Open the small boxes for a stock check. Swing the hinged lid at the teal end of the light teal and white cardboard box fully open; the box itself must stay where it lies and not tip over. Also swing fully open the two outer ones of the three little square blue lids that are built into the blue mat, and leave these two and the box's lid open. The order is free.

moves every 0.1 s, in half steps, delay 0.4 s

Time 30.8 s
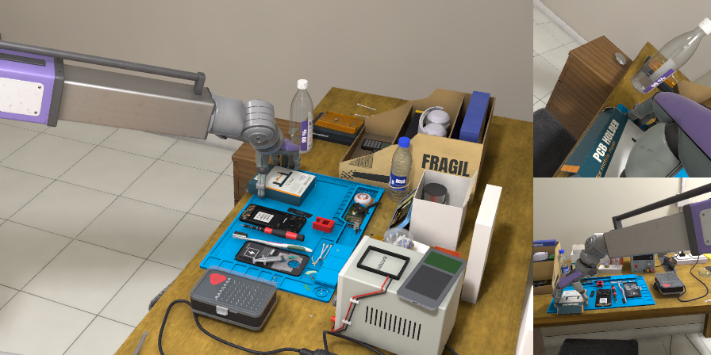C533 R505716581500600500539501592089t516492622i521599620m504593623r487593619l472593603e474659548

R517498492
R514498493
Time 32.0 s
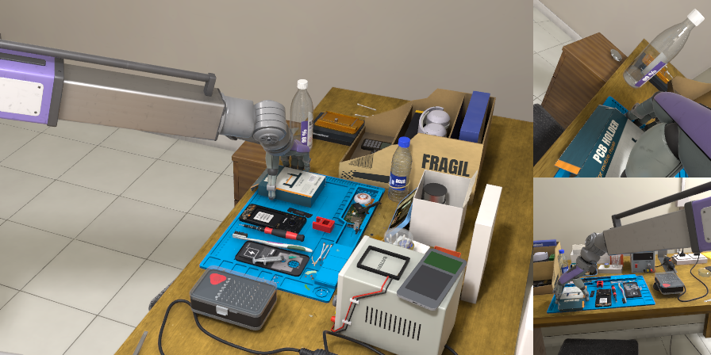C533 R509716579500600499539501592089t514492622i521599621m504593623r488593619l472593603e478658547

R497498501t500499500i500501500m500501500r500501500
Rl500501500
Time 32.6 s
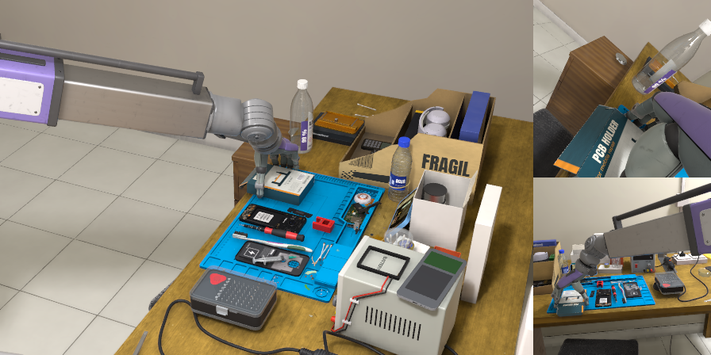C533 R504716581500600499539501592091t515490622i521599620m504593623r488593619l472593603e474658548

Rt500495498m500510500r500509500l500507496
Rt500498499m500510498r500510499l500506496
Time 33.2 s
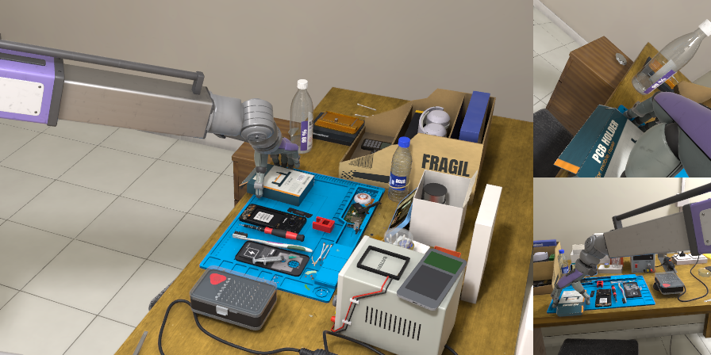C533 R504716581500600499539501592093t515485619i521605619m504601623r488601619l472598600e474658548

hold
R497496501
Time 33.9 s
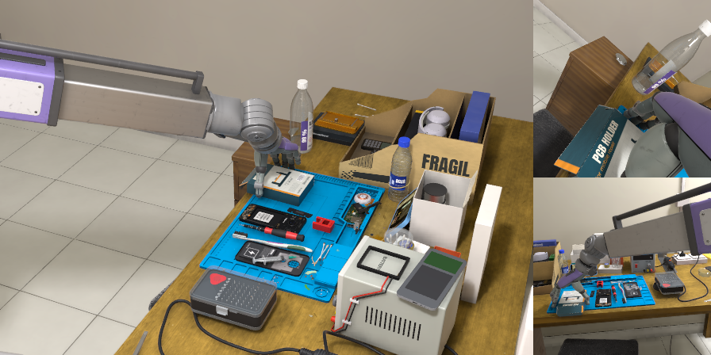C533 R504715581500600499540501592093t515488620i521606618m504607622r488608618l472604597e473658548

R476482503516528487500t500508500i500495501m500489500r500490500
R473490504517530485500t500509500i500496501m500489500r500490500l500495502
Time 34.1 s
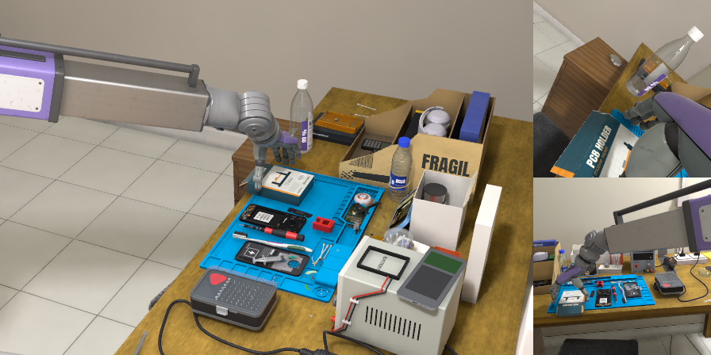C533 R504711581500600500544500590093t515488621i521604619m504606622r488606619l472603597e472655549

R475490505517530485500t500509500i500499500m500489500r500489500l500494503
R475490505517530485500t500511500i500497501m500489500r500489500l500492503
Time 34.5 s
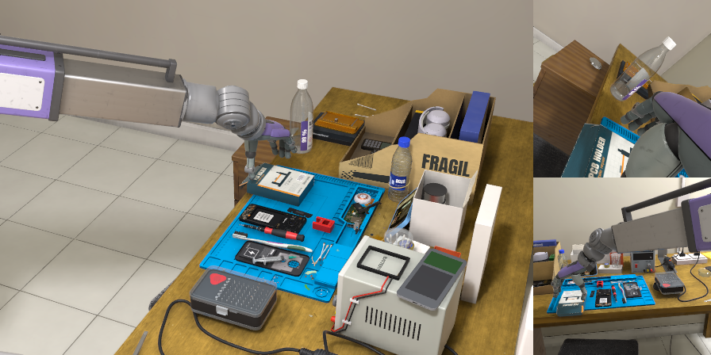C533 R501706582508599508559489580081t515499622i521595621m504594623r488593619l472596602e462652547

R478500505513532484500t499506500i500491501m500496500r500497500l501493502
R482504505509532482500t499505500i500493500
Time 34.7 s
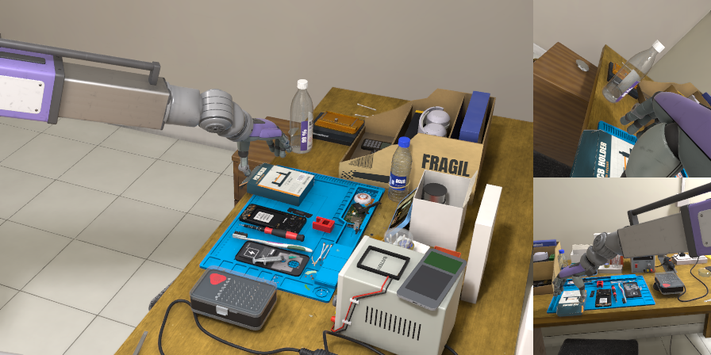C533 R498705583515598513567481572071t515505622i521594622m504587623r488586619l472592603e454653547

R486506503505530482500t500499500i500494500l500499500
R492504502503524485500t500499500i500496500l500499500
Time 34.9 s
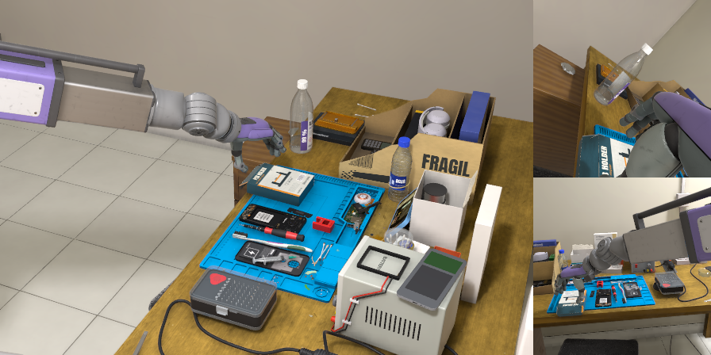C533 R496704583522596517573473563060t516511622i521590622m504583623r488582619l472587605e447654547

R492502504505516489500t500501500i500497500
R495500504t500501500i500498500m500499500
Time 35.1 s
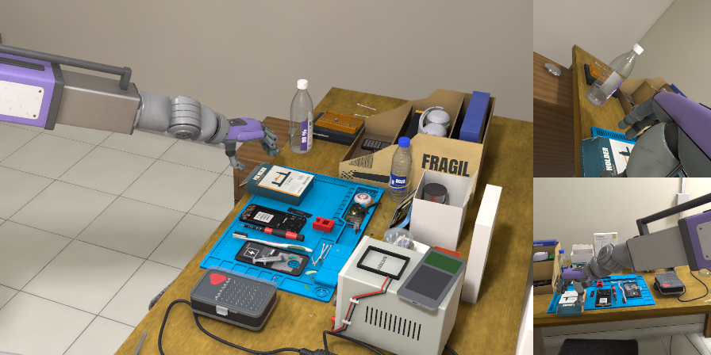C533 R494704584529594518578466552053t515514622i521584623m504580623r488580619l472583606e440657549

Rt500506499i500495500m500497500
Rt500501500i501500500m500499500l500501500
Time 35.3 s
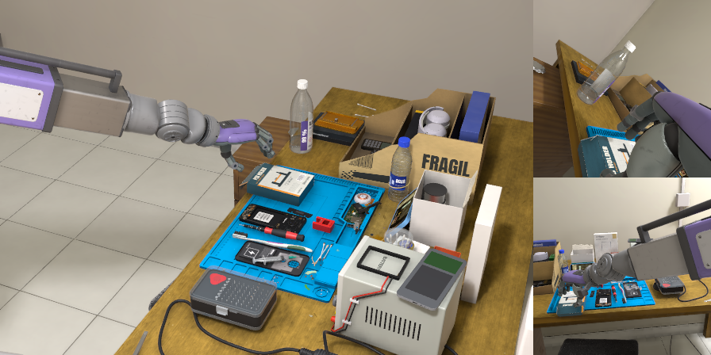C533 R493705584537592516581460543050t515515622i521580623m504579623r488580619l472582606e434659551

Ri500501500m500501500l500498501
Rl500498500
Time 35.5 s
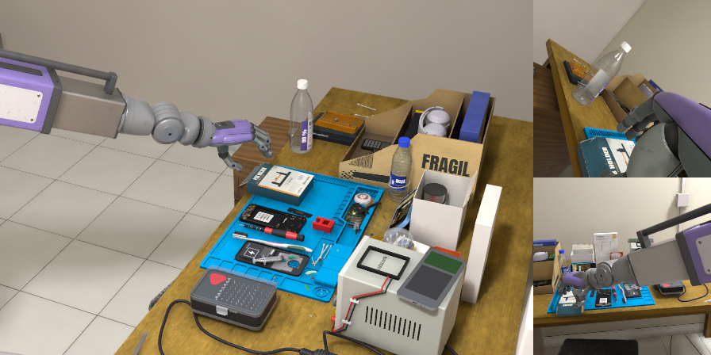C533 R493705585541590516581456539049t515515622i521579623m504579623r488580619l473581606e431661553

Rl500499500
hold
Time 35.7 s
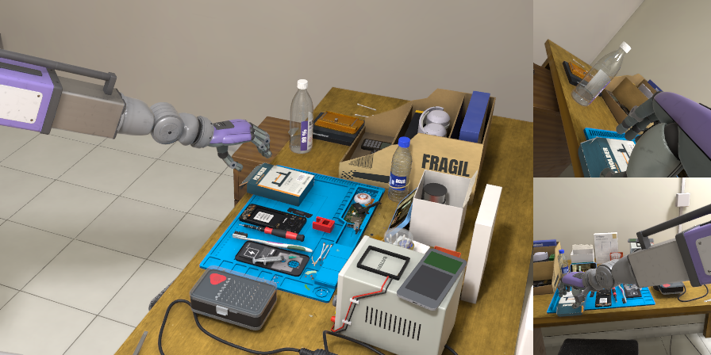C533 R493705585541590516581456539044t515518622i521576623m504577623r488580619l473581606e430662553

hold
R500500500500502500500
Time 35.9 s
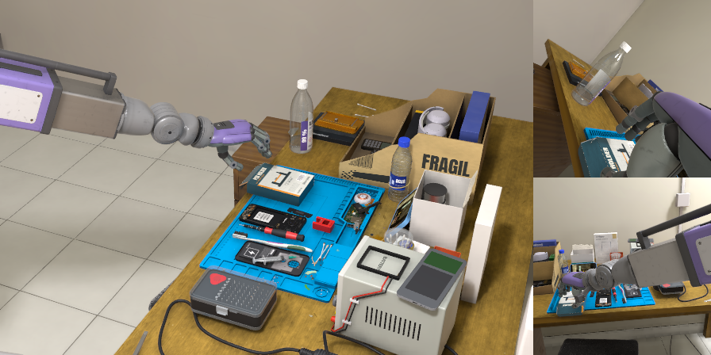C533 R493705585541590516581456539046t515517622i521578623m504578623r488580619l472580607e430662553

hold
hold
hold
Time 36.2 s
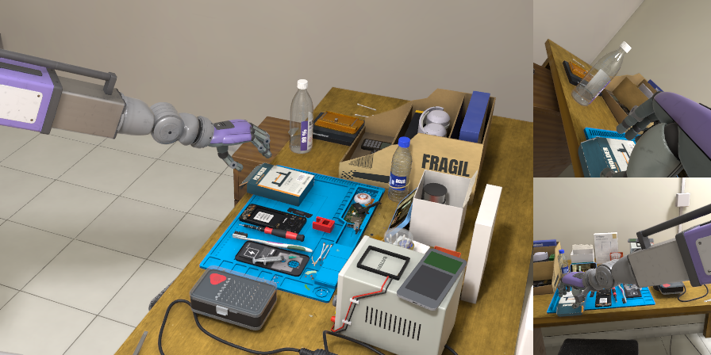C533 R493705585541590516581456539047t515517622i521578623m504579623r488580619l472580607e431662553

R492496502
R484488506
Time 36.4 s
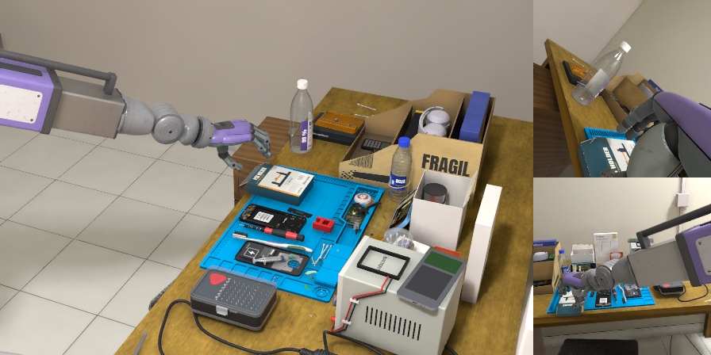C533 R493705585541590516581456538047t515517622i521578623m504579623r488580619l472580607e431662553

R487466506
R492446502500502500500
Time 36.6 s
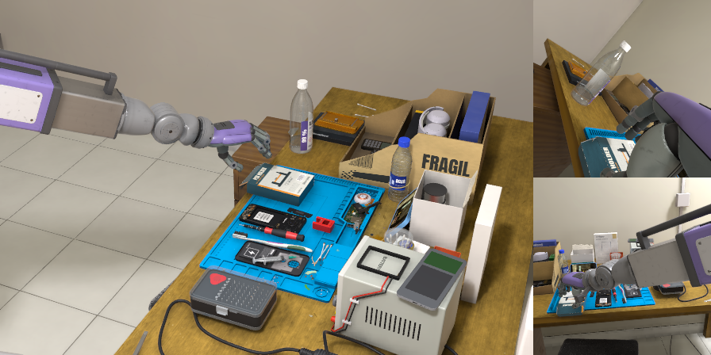C533 R493705585541590516581456538047t515517622i521578623m504579623r488580619l472580607e431662554

R498452499501512506500
R504468493499522512500
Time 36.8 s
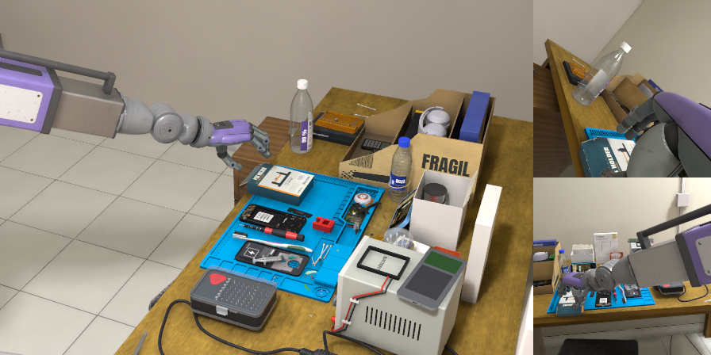C533 R492704585541590516581456538047t515517622i521578623m504579623r488580619l472580607e430661554

R509478489498530513500
R509482487499534516500
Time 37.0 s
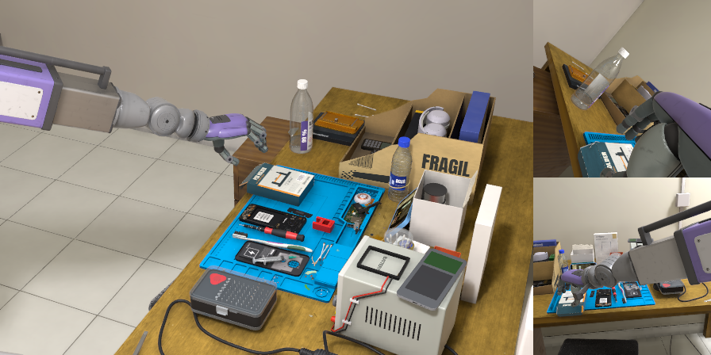C533 R491700586541590516582456538047t515517622i521578623m504579623r488580619l472580607e428659554

R509484487499536516500
R509486487499534516500
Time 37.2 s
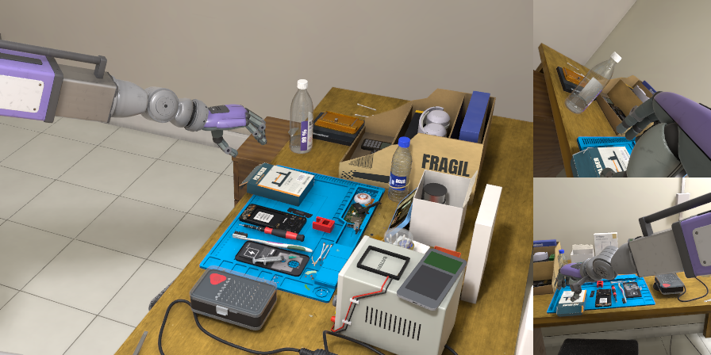C533 R491696585539591514585459533047t515517622i521578623m504579623r488580619l472580607e428654555

R508486488497534515500
R509486487497534515500
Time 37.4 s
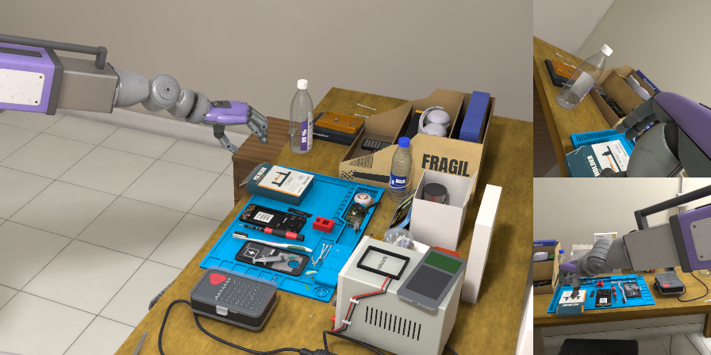C533 R492694584535593509590464524047t515517622i521578623m504579623r488580619l472580607e428650558

R509486487499534516500
R508486488499534516500
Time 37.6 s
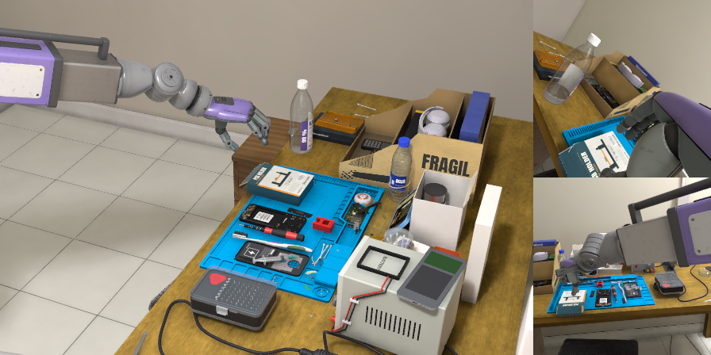C533 R492692582530595504595470511047t515517622i521578623m504579623r488580619l472580607e430647561

R508486488499534516500
R509488487498534518500
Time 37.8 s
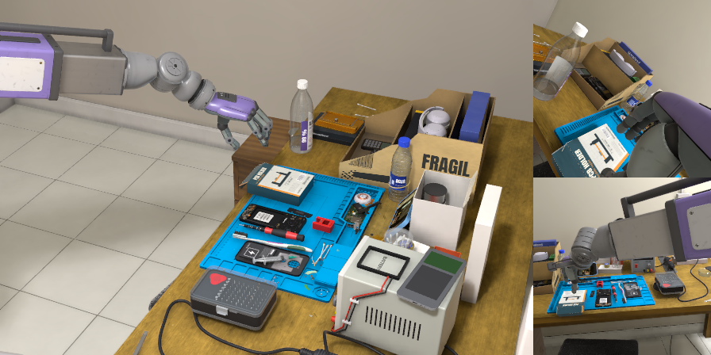C533 R493691580525597500597475499047t515517622i521578623m504579623r488580619l472580607e432644564

R511488483496532517500
R512492474496528514500
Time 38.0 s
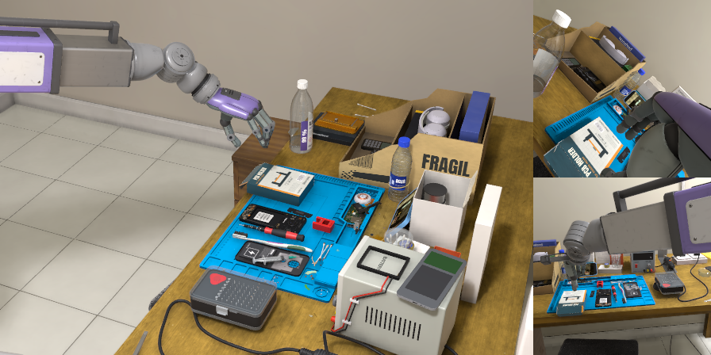C533 R494690579519598498597481487047t515517622i521578623m504579623r488580619l472580607e435641567

R516508446493516507500
R522526416487504501500
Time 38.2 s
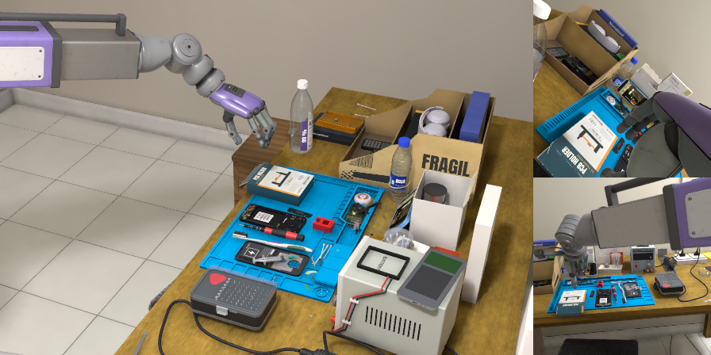C533 R495689577512599496596487474047t515517622i521578623m504579623r488580619l472580607e438638570

R526532400484498499500
R526532400482498498500
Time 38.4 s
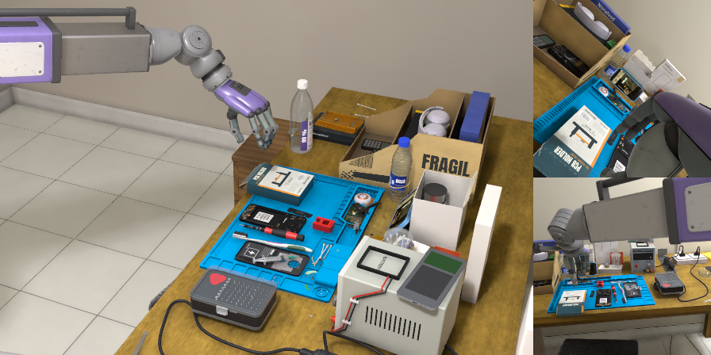C533 R496688575506600493593492464047t515517622i521578623m504579623r488580619l472580607e443636573

R526534402483496496500
R526534402483496496500
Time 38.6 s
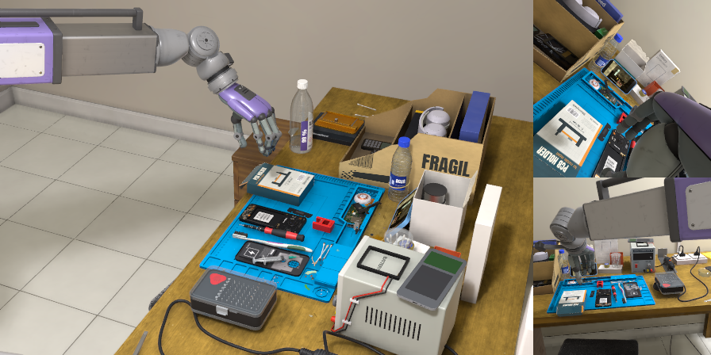C533 R497689568503599490591493459047t515517622i521578623m504579623r488580619l472580607e447636571

R526534400482498498500
R522530405484498499500
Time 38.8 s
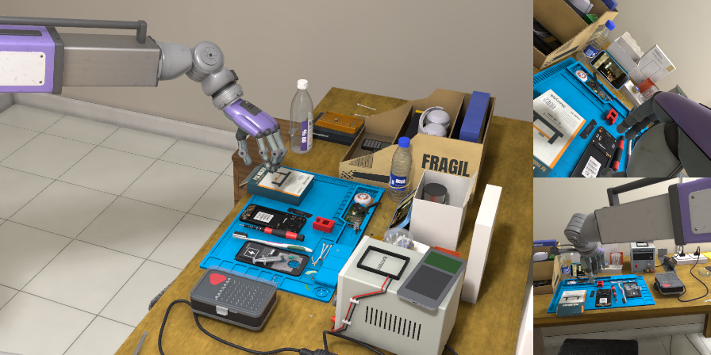C533 R500693557503599484591490461047t515517622i521578623m504579623r488580619l472580607e449639564

R513518444491498499500
R503506481
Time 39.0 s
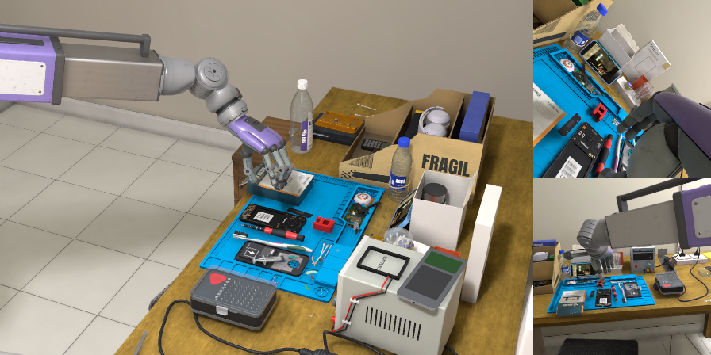C533 R503697546505598478592487463047t515517622i521578623m504579623r488580619l472580607e451644557

hold
hold
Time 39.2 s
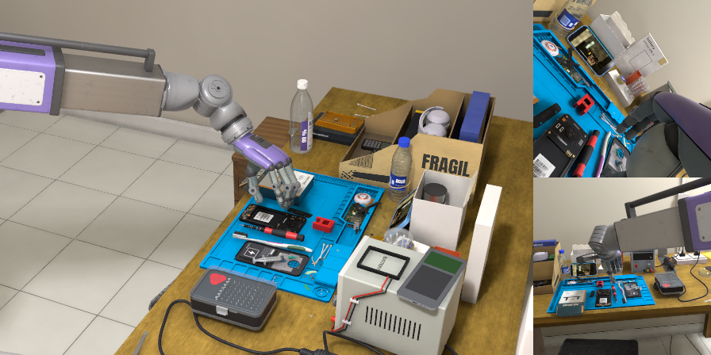C533 R506701535505596472592485464047t515517622i521578623m504579623r488580619l472580607e453648550

hold
hold
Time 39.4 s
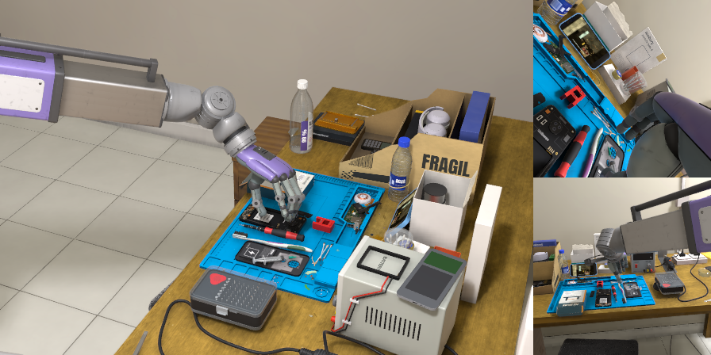C533 R507702530506595470592484465047t515517622i521578623m504579623r488580619l472580607e454651545

Rt504502501i500504500
R500498500t528515499i501520497m500511501r499504500l500501500
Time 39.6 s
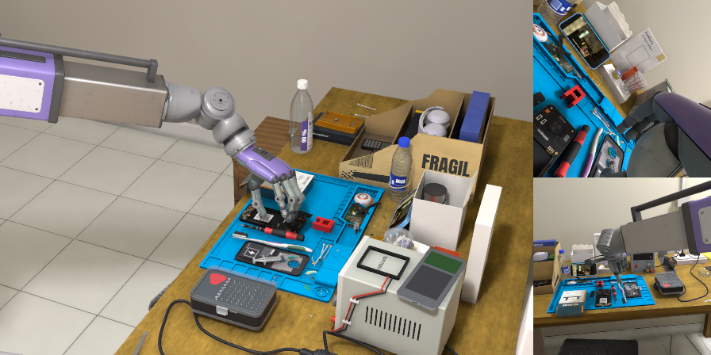C533 R507702530506595470592484465047t515517622i521578623m504579623r488580619l472580607e454651545

Rt548537488i503539489m500535498r498517499l498505499
Rt548557471i505550476m500555487r496545488l492523490
Rt522566458i505541474m500551480r496548482l490533481
Rt494556460m500536477r497540476l491530480
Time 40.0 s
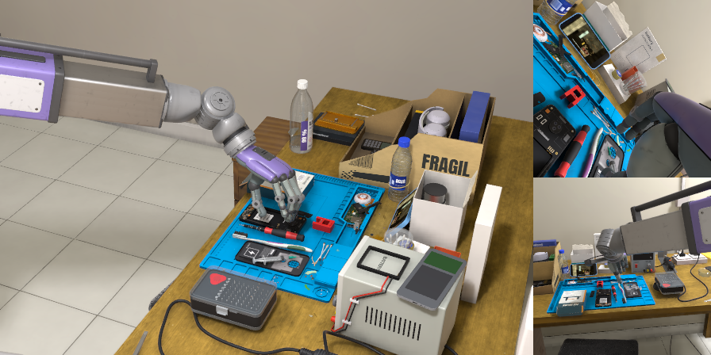C533 R507702530506595470592483465047t516517622i521579623m504579623r488580619l472580607e454651545

Rt483533477i501509491
Rt487512494i500501498m500506494
